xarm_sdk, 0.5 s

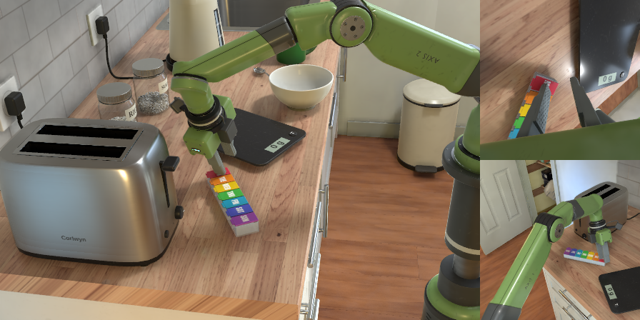R 450 230 36, 0 -39 -92, 0 -92 39, 36. Camera -81 1079 663, 43 -73 -53, -88 -48 -5
arm.set_servo_cartesian([449.6, 229.6, 36.4, 157.2, 0.0, 0.1])
arm.set_gripper_position(297)

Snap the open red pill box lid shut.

arm.set_servo_cartesian([445.2, 247.9, 46.1, 164.2, -6.7, 0.4])
arm.set_gripper_position(302)
